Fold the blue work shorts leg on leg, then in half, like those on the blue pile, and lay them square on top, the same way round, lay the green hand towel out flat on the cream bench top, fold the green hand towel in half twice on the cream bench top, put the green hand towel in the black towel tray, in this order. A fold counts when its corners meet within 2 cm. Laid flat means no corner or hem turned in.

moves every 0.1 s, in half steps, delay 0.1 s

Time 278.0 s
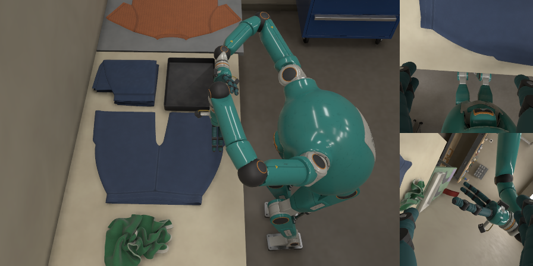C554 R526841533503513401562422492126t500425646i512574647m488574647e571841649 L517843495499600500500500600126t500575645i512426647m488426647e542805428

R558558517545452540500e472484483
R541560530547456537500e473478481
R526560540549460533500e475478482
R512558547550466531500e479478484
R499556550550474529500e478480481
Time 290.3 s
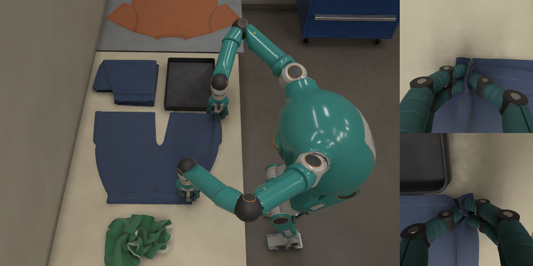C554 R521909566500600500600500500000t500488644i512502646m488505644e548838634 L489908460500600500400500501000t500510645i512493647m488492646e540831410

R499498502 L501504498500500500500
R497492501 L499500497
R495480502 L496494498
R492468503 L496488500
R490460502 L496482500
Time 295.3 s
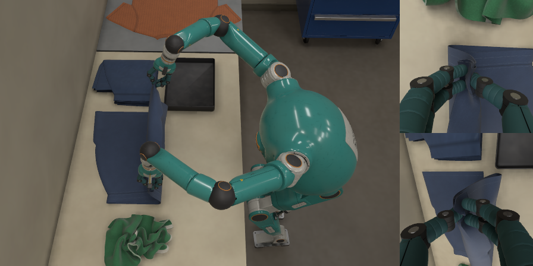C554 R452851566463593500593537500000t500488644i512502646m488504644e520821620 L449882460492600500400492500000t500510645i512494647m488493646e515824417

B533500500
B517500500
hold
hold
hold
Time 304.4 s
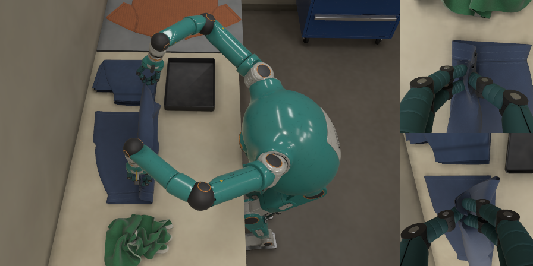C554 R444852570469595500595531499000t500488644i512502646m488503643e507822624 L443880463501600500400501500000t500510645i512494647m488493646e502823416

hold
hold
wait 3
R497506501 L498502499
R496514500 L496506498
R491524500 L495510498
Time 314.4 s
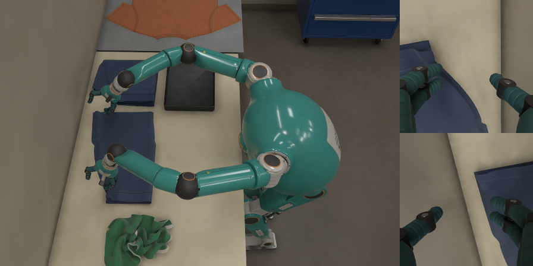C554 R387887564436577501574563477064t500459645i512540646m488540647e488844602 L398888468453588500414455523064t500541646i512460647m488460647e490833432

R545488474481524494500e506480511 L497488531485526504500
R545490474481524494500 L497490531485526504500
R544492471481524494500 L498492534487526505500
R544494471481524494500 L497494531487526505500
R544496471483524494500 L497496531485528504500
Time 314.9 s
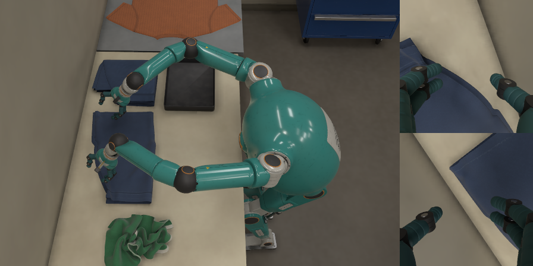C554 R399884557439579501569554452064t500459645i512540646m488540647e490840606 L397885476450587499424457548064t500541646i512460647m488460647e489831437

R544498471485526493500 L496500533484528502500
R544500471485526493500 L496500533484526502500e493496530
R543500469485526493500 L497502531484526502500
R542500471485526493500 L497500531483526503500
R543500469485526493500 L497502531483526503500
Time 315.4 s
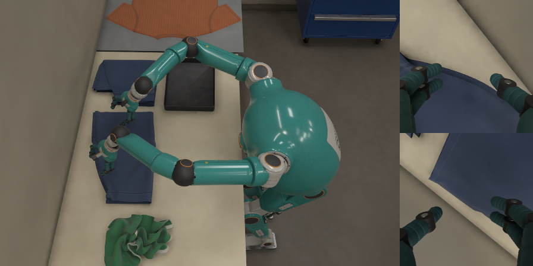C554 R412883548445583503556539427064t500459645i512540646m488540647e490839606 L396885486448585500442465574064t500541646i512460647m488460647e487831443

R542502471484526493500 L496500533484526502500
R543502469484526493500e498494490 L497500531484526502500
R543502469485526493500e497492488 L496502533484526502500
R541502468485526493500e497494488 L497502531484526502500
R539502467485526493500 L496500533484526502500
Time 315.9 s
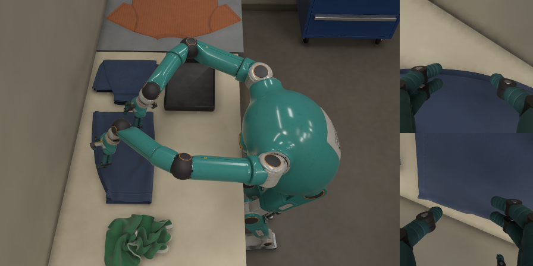C554 R424884540451587503537524410064t500459645i512540646m488540647e489838603 L395885495446584499464478591064t500541646i512460647m488460647e486832451

R540504470485526493500 L496504533484526502500
R541504468485526493500 L496502533483526503500
R538506469485526493500 L497502531483526503500
R533504471487522494500 L497502527486524502500
R529504476489518495500 L496502523488518501500
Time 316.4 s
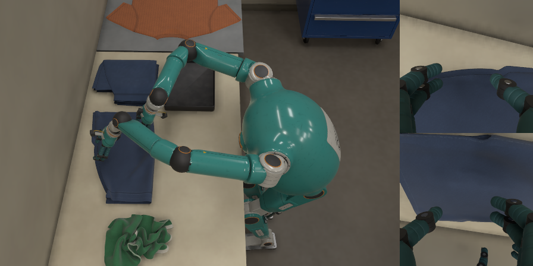C554 R434885532456590502517511402064t500459645i512540646m488540647e488838599 L394885504445583500486491599064t500541646i512460647m488460647e485834459

R522504481491514496500 L498504519491514500500
R517504488493510497500 L499502513493510501500
R508502493496506498500 L499502506
L499500502
L498500499500500500500
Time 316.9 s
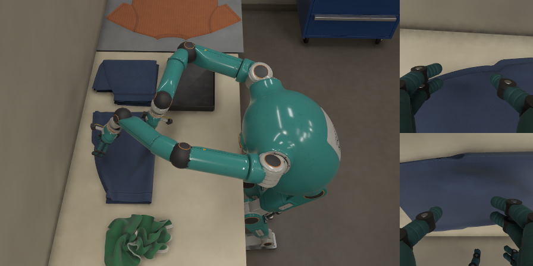C554 R441886526460592500502501400064t500459645i512540646m488540647e487838597 L394886509444583500500500600064t500541646i512460647m488460647e485835463

R500500500
L500500500
hold
R499500497 L502500496 B500500499
R501500494500498500500 L501500492 B500500497
R500500489 L499500487500498500500 B500500495
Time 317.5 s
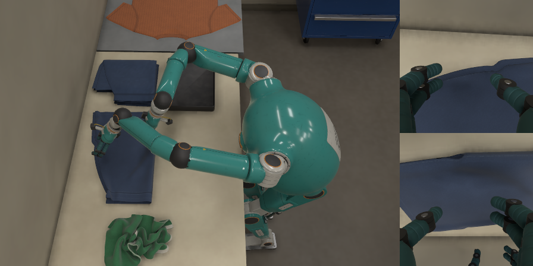C554 R441886526460591500502501400064t500459645i512540646m488540647e487838597 L393886509444583500500500600064t500541646i512460647m488460647e485835463

R499500487500498500500 L501500483 B500501493
R498500484500496500500 L502500477500496500500 B500501492
R498500479500494500500 L500500471500494500500 B500501490
R497500477 L501500470 B500500488
R498500475500496500500 L502500466500496500500 B500500486
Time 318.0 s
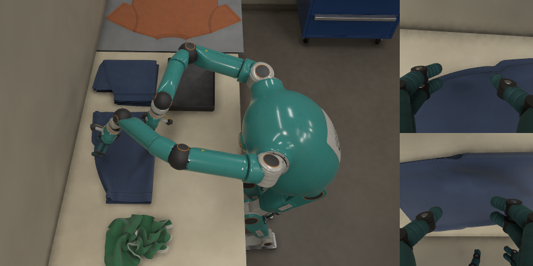C554 R441886526460592500503502400064t500459645i512540646m488540647e489839596 L393886508444583500500500600064t500541646i512460647m488460647e483834461

R500500471500494500500 L503500460500492500500 B500501485
R500500467500492500500 L503498455500492500500 B500501483
R499500464500492500500 L502500452500492500500 B500501481
R497500463500492500500 L504500451500492500500 B500501480
R498500462500492500500 L503500449501492498500 B500502480
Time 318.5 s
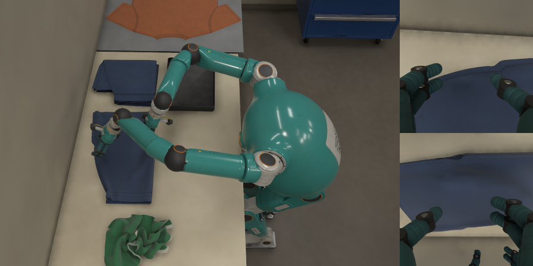C554 R441886526460592501502502400064t500459645i512540646m488540647e492839595 L393886508444583500500500600064t500541646i512460647m488460647e480832458

R499498458499492502500 L503500444500492500500e507486461 B500502479
R498500455499490502500 L504500443500492500500 B500501478
R497500457500490500500 L504498443500492500500 B500501477
R497500457500492500500 L505502441498490499500 B500501477
R498500455500492500500 L504500438498490499500 B500501477
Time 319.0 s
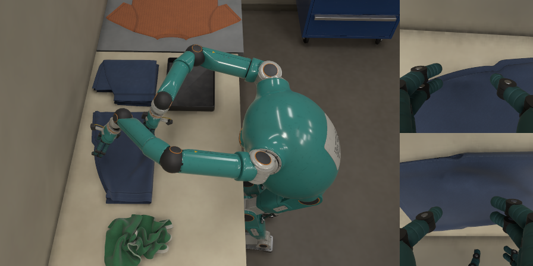C554 R441886526460591500503502400064t500459645i512540646m488540647e496839593 L393886509444583500501500600064t500541646i512460647m488460647e477829455

R498500455500490500500 L504500438501490498500 B500502477
R498500455500490500500 L503500440500490500500 B500502476
R498500455500490500500 L503500440500490500500 B500501476
R498500455500490500500 L504500443500492500500 B500501477
R497500457500490500500 L503500444500492500500 B500501478
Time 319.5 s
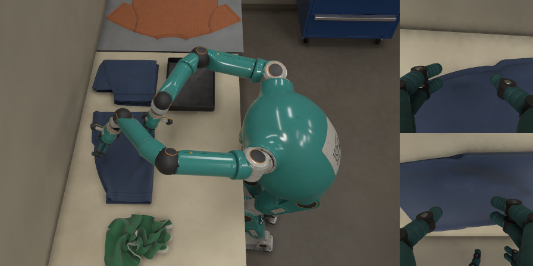C554 R441886526460592501502502400064t500459645i512540646m488540647e501840590 L393886508444583500500500600064t500541646i512460647m488460647e473827452

R497500457500492500500 L503500444500490500500e512490464 B500501478
R498500460500492500500 L502500446500492500500 B500502479
R499500464499492502500 L503498451500492500500 B500502480
R499500464499492502500 L503500451501492498500 B500501481
R498500466500494500500 L503500455498494499500 B500501482
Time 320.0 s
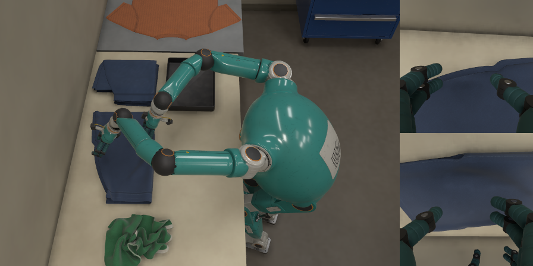C554 R441886526460591501502502400064t500459645i512540646m488540647e506840588 L393886509444583500501500600064t500541646i512460647m488460647e471826450

R498500471500494500500 L503500460498494499500 B500501484
R499500473500494500500 L501500463500494500500 B500501486
R498500475500494500500 L501502468500494500500 B500501487
R499500478 L502500472500494500500 B500500488
R499500482500496500500 L502500477 B500500490
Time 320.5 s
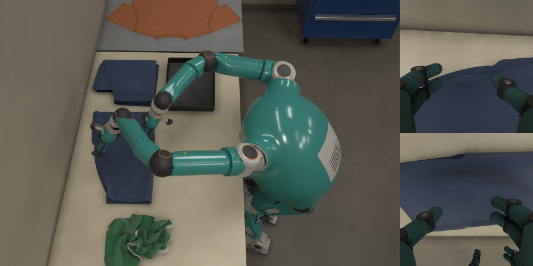C554 R441886526460591501502502400064t500459645i512540646m488540647e509840585 L393886509444583500501501600064t500541646i512460647m488460647e469826449

R499500487 L500500480500498500500 B500500493
R498500490500498500500 L500500485500498500500 B500501494
R499500493 L500500489 B500501496
hold
R501500498
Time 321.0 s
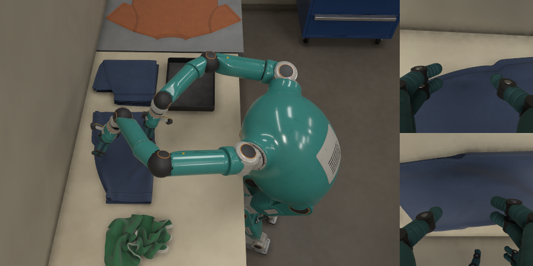C554 R441886527460592501502502400064t500459645i512540646m488540647e511840584 L393886509444583500501500600064t500541646i512460647m488460647e468826448

L500500500
hold
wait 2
R502502495 L501502503499500497500
R503504488499500497500 L500504504498500495500
R506506483497500497500 L499508506500500491500
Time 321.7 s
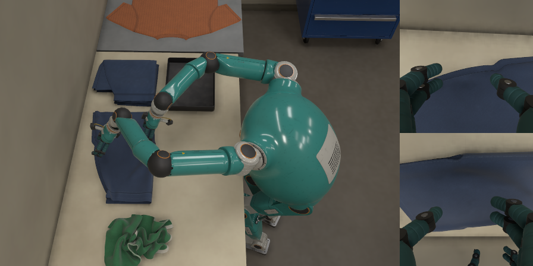C554 R441886525460592501502502400064t500459645i512540646m488540647e511840584 L393886509445584500501501600064t500541646i512460647m488460647e468826449

R505508478497502497500 L499512506499498487500
R508514473496502494500 L501516512498498484500
R510520469497500492500 L501520513497500483500
R508524473495500491500 L500524511497500481500
R506524476494502493500 L499524508497500481500
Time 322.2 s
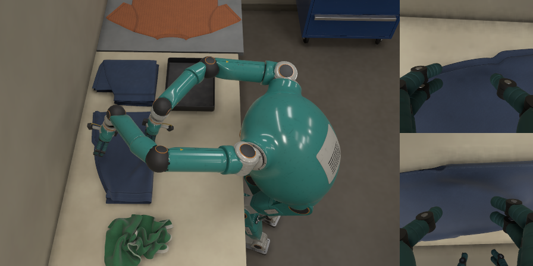C554 R444890518465594498501499400064t500459645i512540646m488540647e510842578 L394891512457590498501503600064t500541646i512460647m488460647e465828455

R504526482496502494500 L499526506497498481500
R503528484496502494500 L499528506497498481500
R501530487496500494500 L498530504498500484500
R500534491498500495500 L497534501499500487500
R498534495498500495500 L497532501499500488500
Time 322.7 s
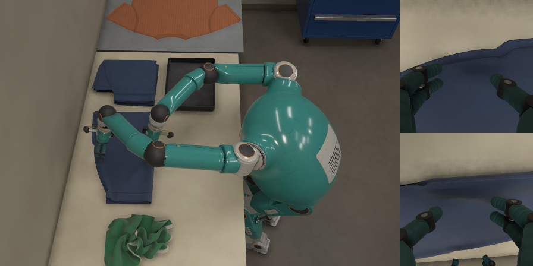C554 R444898514471596495500495400064t500459645i512540646m488540647e509847574 L394899513473596496501504600064t500541646i512460647m488460647e462833463

R499528497 L497526501499500493500
R498520499499500497500 L498520499500498496500
R498514499 L500514500
R500508500
L500502500
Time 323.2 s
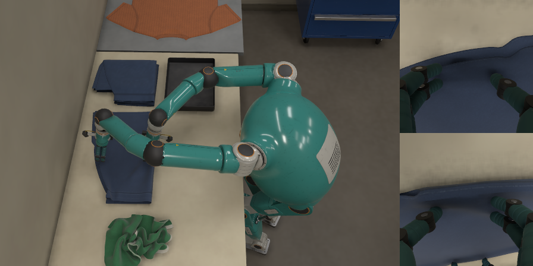C554 R444904513474596494499494400064t500459645i512540646m488540647e509851572 L394905513479598496500504600064t500541646i512460647m488460647e461837467

R500500500
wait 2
R500504500 L498504499
R498506499 L498508499
R498508499 L497510501
R498510499 L497508501
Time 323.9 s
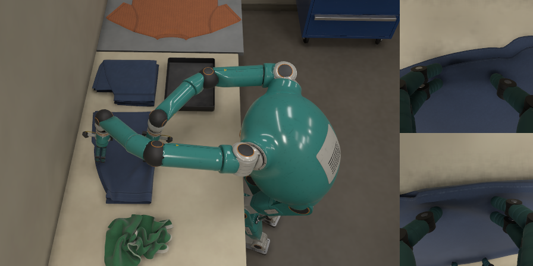C554 R444905513474596494499494400064t500459645i512540646m488540647e509852572 L393906513479598496500504600064t500541646i512460647m488460647e461838467

R498510499 L498508499
R498508499 L498508499
R498508499 L498510499
R496510500 L498510499
R496510500 L498510499
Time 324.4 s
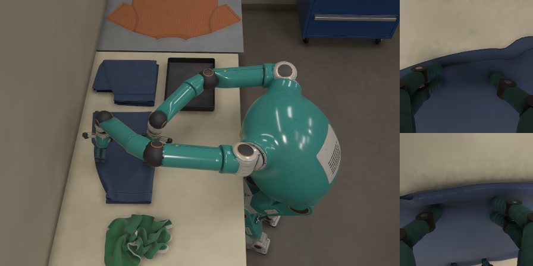C554 R443907513474596494499494400065t500458645i512540646m488540647e509853571 L393908513479598496500504600064t500541646i512460647m488460647e461839467

R497512501 L498512499t500501500
hold
R497510501 Lt500502500
L497512497
Ri500501501
Rt500500501 Lm500501500
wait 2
Rt500505500i500495500m500495500 Lt500495500i500505500m500505500
hold
L496514498
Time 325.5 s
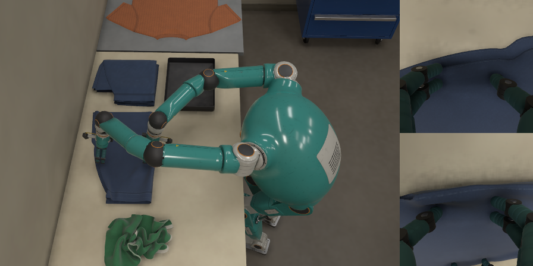C554 R443907513474596495499494400063t500459646i512540647m488539647e509853571 L393908513478598497500504600062t500540645i512461647m488460646e461840467

Rt500505500i500495500m500495500 Lt500495500i500505500m500505500
Rt500505500i500495500m500495500 L499512497i500505500m500505500
Rm500495500 Lt500495500i500505500
Rt500505500i500495500m500495500 Li500505500m500505500
Rt500505500i500495500m500495500 L499514497t500495500i500505500
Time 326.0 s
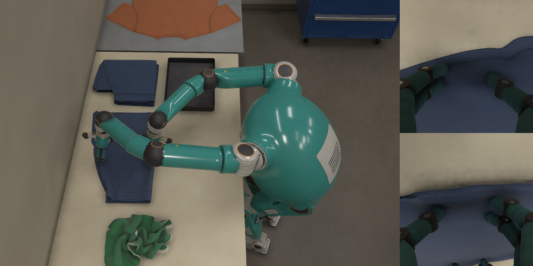C554 R443907513473596495499494400054t500463645i512537646m488532647e509853571 L393908514478598496500504600054t500536645i512468647m488462646e461840467

Rt500505500m500495500 Li500505500m500505500
Rt500505500i500500501m500495500 Lt500496500i500505500m500500501
Rt500505500m500495500 Lt500496500i500505500
Rt500505500m500495500 Lt500496500i500505500
Rt500505500m500495500 Lt500496501i500505500
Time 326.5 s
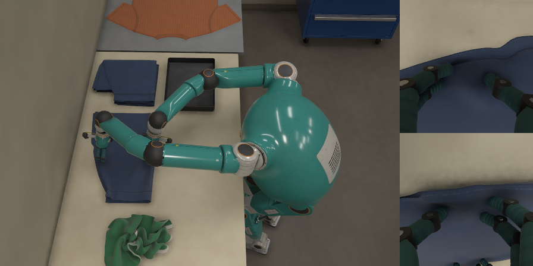C554 R443907513473596494499494400046t500467645i512537647m488525647e509853571 L393908514478598496500504600047t500533645i512475647m488462647e461840468

Rt500505500i500499500m500495500 Lt500496501i500505500
Rt500505500m500495500 L498514495499500497500t500496500i500505500m500501500
Rt500505500m500495500 L498514495t500495500i500505500
Rt500505500m500495500 Lt500494500i500505500
Rt500505500m500495500 Li500505500
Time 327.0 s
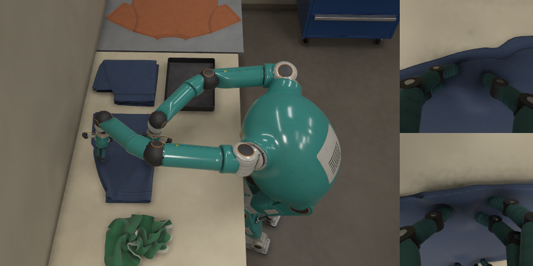C554 R443907513473596494499494400038t500472645i512537647m488518647e509853571 L393908514479598497500503600040t500530646i512482647m488462647e461840468

R498512499t500505500m500495500 Lt500495500i500505500
Rt500505500m500495500 Lt500495500i500505500
Rt500505500m500495500 Lt500495500i500505500
R498510499t500505500m500494500 Lt500495500i500506500
Rt500505500m500494500 Lt500495500i500506500
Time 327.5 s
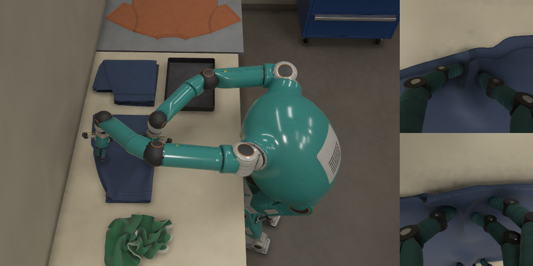C554 R443908513473596494499494400030t500477645i512537647m488512647e509853571 L393908514479598497500503600032t500524646i512488647m488462647e461840468

Rt500505500m500494500 Lt500495500i500506500
R498512499t500505500m500493499 Lt500495500i500507499
Rt500505500m500493499 Lt500495500i500507499
Rt500505500m500492499 Lt500494500i500508499
Rt500505498i500496499m500494497 Lt500494500
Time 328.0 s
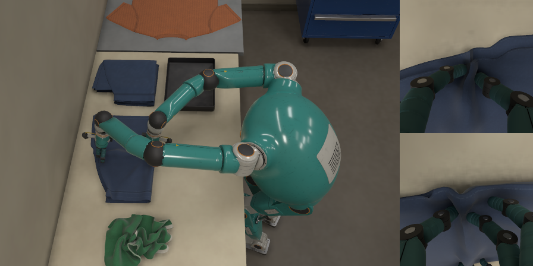C554 R443907513473596494500494400023t500481646i512536647m488507648e509853571 L393908514479598497500504600025t500520646i512493648m488463647e461840468

Rt500516493i500487498m500486493 Lt500493498i500508497m500505500
R500510500501500498500t500526487i500478495m500478488 Lt500482492i500517491m500515497
R499510502t500528485i500477495m500477487 Lt500473486i500524487m500523495
R499510502t500525487m500477488 Lt500473485i500525486m500522494
Rt500524487m500476488 Lt500474486
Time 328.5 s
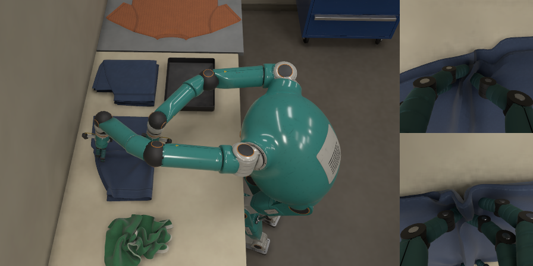C554 R443908513473596494500494400008t500488644i512523644m488505647e509853571 L392908513479598496500504600009t500513644i512496647m488477644e461840468

R499512502i500488497m500475487 Lt500474486i500525487m500509498
Rt500524487i500488497 Lm500506499
Rm500474487 L499514497
Rt500524487 Li500526486m500506498
R502512501499500497500 L499514497498500499500t500475486m500507498
hold
Rt500525486m500474486 L501514498496500498500
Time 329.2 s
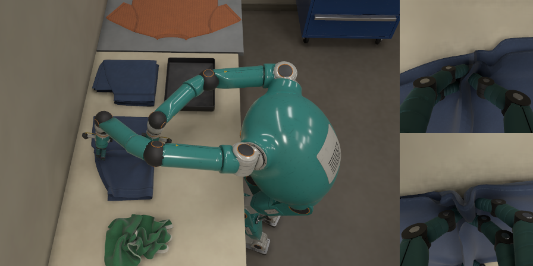C554 R443908513473596493500493400006t500489644i512519644m488505647e509853571 L392908513478598496500504600004t500511644i512495647m488484642e461840468

R500514500498500499500i500489496
L499512497
R501512503499500497500 L499514497496500498500
R502512501499500497500i500490497
R502512501496500498500
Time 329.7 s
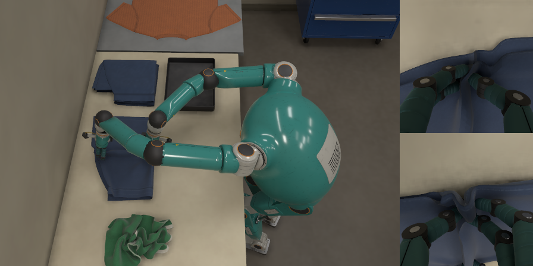C554 R443908513473596492500491400005t500489644i512519644m488505647e509854572 L392908514478597494500506600004t500511644i512495647m488485643e461840469

R500514500 L499514497496500498500
R500514500497500497500
R502512501497500497500 L499512497496500498500
R502512501496500498500 L499514497496500498500t500475486
L499514497496500498500
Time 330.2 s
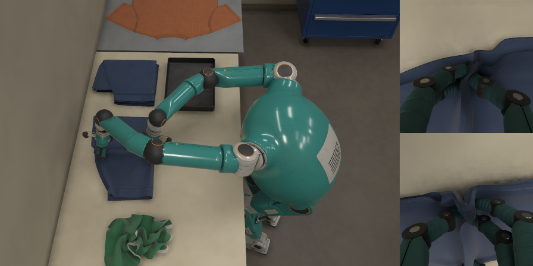C554 R443908513473596489499488401005t500489644i512518644m488505647e509854574 L393908514478597493500508600003t500511644i512495647m488485643e460840470

R500514500 L500514496496500498500
hold
L500512496
hold
R503512499 L499514497
hold
L500514496
Ri500490497 Lt500475486
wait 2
R500508500 L500510496
R500504500 L498504495
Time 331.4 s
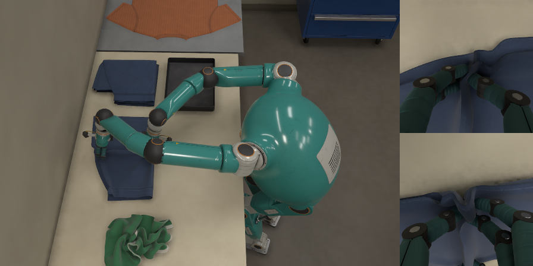C554 R443908513473595488500487401005t500489644i512518644m488505647e509855575 L393908514478597491500509600003t500510644i512495648m488485643e460840471

R501496498503500499500t500525486 L497496497501500498500
R503486499505500498500 L499486497m500506498
R503478499507500499500 L499476497502500501500t500475486
R501472498506500501500t500525486 L498470499504502502500m500506498
R503470499504500500500i500493497 L498468499504500502500
